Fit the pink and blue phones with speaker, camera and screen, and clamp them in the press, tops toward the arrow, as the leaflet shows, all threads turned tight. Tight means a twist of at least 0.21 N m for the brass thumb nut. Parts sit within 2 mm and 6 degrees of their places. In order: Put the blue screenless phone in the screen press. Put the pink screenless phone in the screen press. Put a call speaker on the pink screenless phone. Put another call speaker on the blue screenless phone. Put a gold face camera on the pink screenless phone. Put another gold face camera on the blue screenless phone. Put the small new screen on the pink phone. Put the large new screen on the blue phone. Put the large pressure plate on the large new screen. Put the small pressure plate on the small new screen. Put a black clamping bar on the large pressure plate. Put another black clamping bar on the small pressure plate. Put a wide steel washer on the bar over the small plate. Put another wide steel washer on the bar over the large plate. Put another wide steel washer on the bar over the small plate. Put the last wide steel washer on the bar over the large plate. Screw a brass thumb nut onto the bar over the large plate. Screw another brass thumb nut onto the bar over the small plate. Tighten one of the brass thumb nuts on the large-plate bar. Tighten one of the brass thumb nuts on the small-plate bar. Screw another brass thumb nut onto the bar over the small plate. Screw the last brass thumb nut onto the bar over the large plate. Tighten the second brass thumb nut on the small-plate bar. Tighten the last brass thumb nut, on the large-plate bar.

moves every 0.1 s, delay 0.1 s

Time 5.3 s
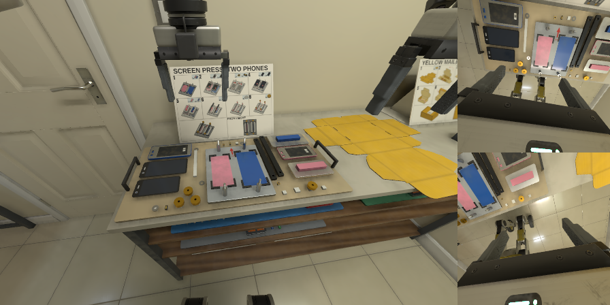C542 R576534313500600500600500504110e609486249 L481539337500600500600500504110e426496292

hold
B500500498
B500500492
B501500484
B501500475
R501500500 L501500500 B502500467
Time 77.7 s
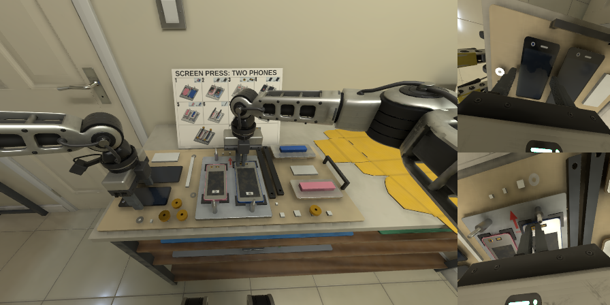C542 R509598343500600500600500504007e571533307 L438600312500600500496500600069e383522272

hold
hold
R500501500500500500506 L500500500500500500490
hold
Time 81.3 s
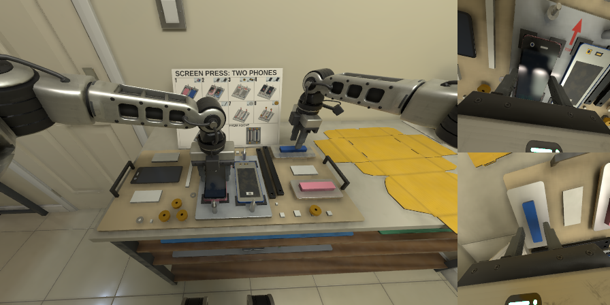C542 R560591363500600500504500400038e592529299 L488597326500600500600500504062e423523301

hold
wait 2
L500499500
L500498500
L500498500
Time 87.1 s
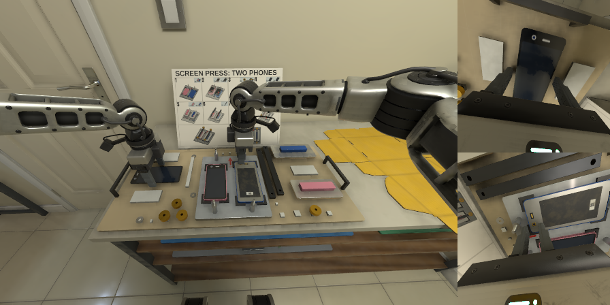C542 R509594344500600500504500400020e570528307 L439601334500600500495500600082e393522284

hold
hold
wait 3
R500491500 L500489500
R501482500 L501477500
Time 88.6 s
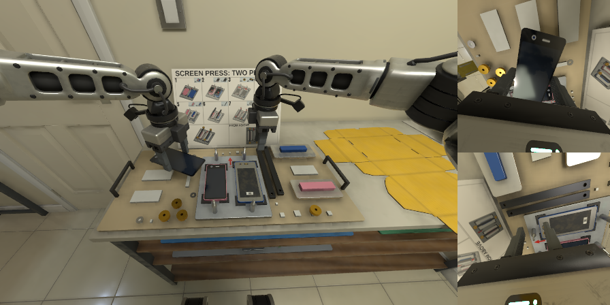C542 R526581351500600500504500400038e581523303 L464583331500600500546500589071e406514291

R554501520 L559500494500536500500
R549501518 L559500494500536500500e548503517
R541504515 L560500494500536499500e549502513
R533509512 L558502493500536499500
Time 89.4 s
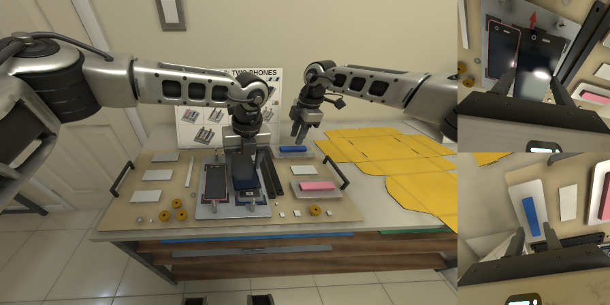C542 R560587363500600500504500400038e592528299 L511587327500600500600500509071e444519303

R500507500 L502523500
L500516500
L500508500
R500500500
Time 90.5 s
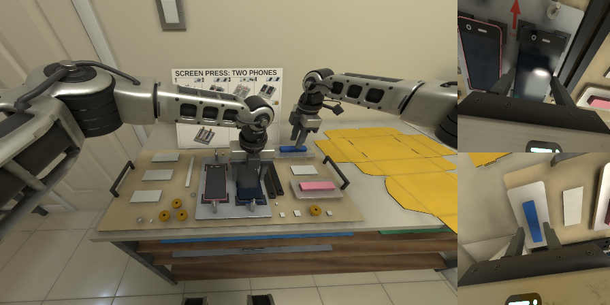C542 R560591363500600500504500400038e592530299 L513597327500600500600500504071e447525304

hold
L500501500
hold
hold
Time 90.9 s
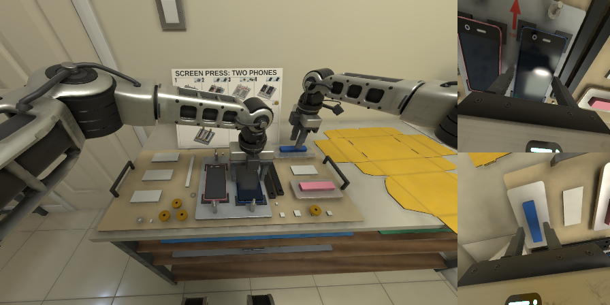C542 R560591363500600500504500400038e592530299 L513598327500600500600500504077e447526304

L500499500
L500498500
L500498500
L500499500500500500460
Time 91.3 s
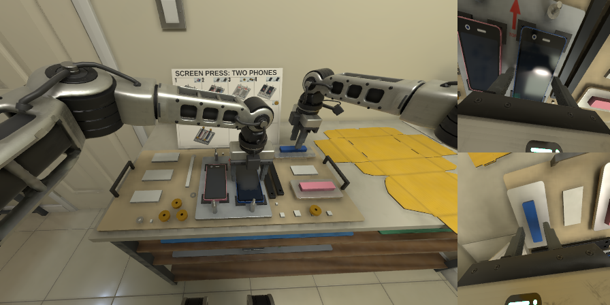C542 R560591363500600500504500400038e592530299 L513597327500600500600500504077e447526304

L499501500500500500460
L499503501500500500462
L499504501
L499502501
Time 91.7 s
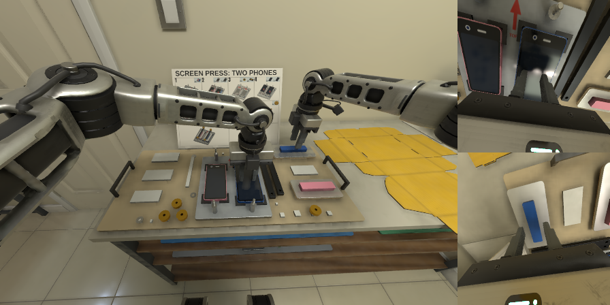C542 R560591363500600500504500400038e592530299 L513598327500600500600500504027e447526304

L500501500
L501501499
L502501498
L503501498
L502501498
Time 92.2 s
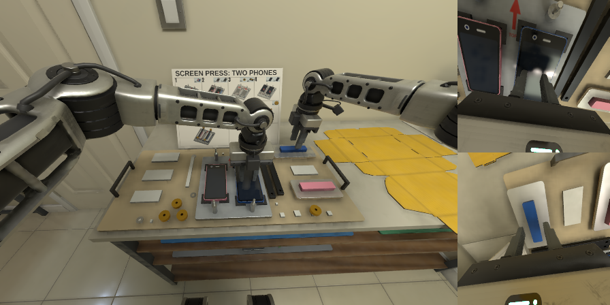C542 R560591363500600500504500400038e592530299 L513598327500600500600500505027e447526304

hold
L499501500
L499501501
L498501501500500500500
hold
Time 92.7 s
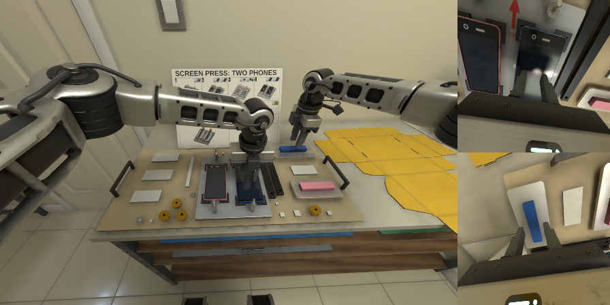C542 R560591363500600500504500400038e592530299 L513598327500600500600500504027e447526304

hold
hold
R500509500
R499517500
R499519500
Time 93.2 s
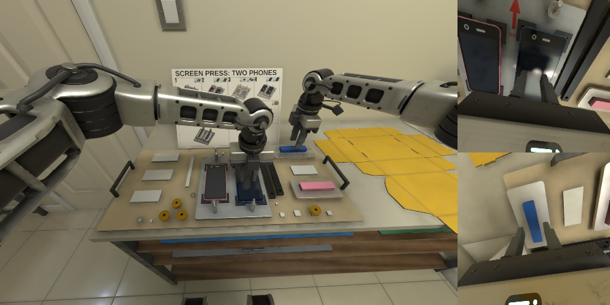C542 R560592363500600500504500400038e592530299 L513598327500600500600500504027e447526305

R500514501
R500508501
hold
R500500500
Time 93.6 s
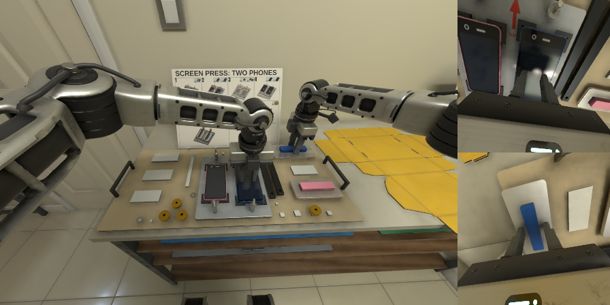C542 R560598363500600500504500400038e592533299 L513598327500600500600500504027e447526304

hold
R501500500500500500481
R500500500
hold
hold
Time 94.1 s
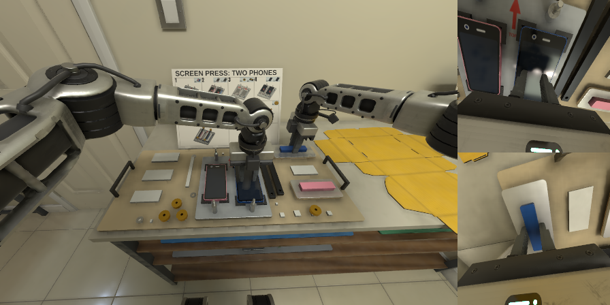C542 R560598363500600500504500400024e592533299 L513598327500600500600500504027e447526304

hold
R500500500500500500495
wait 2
R500489500 L500489500
R499476499 L498476500
R494460497500498500500 L489463499
R488454491500494500500e502476496 L475459496
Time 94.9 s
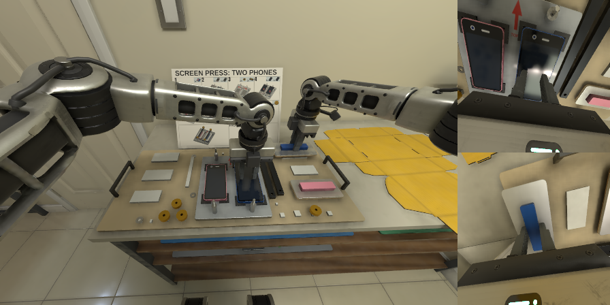C542 R560594363500600500504500400024e592531299 L513593326500600500600500505027e446523304

R476464483500479500500 L458468494
R466481474500464500500 L445482492e446484489
R459494468499457500500 L439489492
R456497466500457500500 L438491491
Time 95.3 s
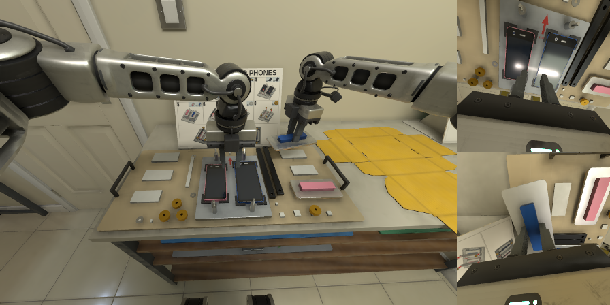C542 R551581356500600500533500406024e593524297 L497580324500600500600500504027e429515301

R454499465500456500500 L438492491
R454500465499456500500 L437491491
R454500464499456500500 L437491491e449499466
R455501465500458500500 L438492491
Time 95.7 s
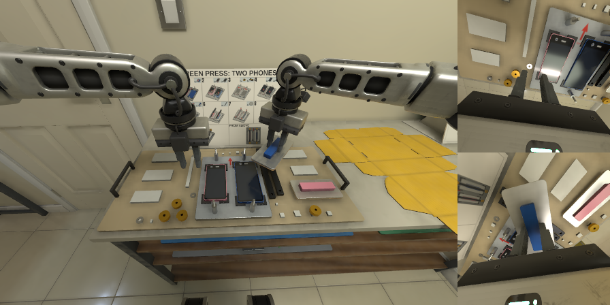C542 R532580341500600500584500446024e590524299 L470576320500600500600500504027e405514291

R462506471500462500500e481500509 L441492492
R471514478499469500500e484504508 L445493493
R482523486499482501500e489510506 L454494494
R491528493500494501500e494513504 L464495495
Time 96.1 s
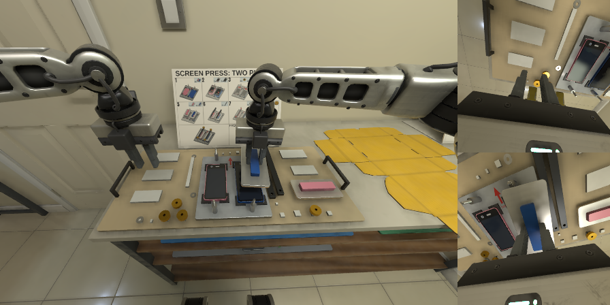C542 R516583329501600500600499499024e583524303 L446573317500600500600500504027e387516275

R497524498 L474497496
R499516499 L483497498
R500507500 L491499499
R501502500 L497499500
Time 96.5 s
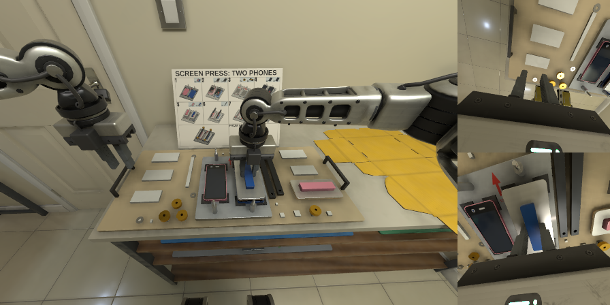C542 R513593327500600500600500504024e581529304 L434571315500600500600500504027e380518266

hold
L500500500
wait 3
R500500500
R500502500
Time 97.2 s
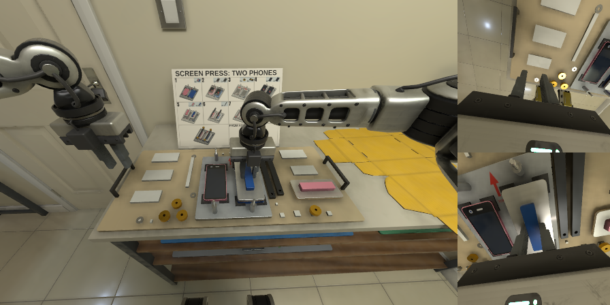C542 R513594327500600500600500504024e581530304 L433571315500600500600500504027e380518266

R500503500
R499502500
R499501500
hold
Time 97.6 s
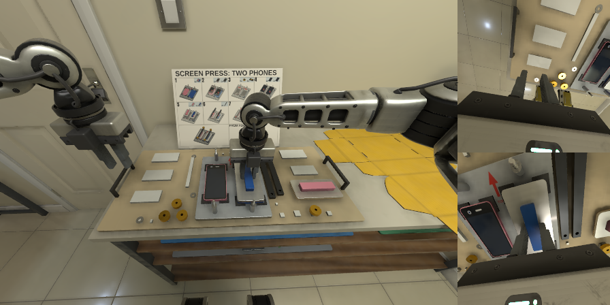C542 R513595327500600500600500504024e581530304 L433571315500600500600500504027e380518266

hold
R500501500500500500510
R500501500500500500508
hold
hold
